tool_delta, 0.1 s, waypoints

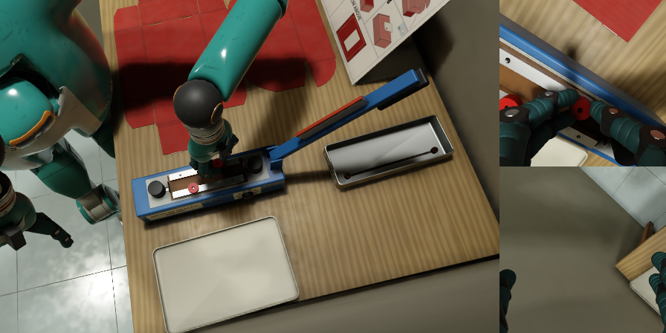R -361 546 50, -23 88 -42, 52 48 71, 126, tips 0 -75 146, 12 74 147, -12 74 147. L -100 728 279, 0 100 -1, 72 1 69, 10, tips 0 14 145, 12 -12 146, -12 -14 146. Base. Camera 829, -4 94 34, 100 5 0

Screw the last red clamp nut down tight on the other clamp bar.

R499500499 L500500500499499534490t500486494i500510496m500510496 B500500500
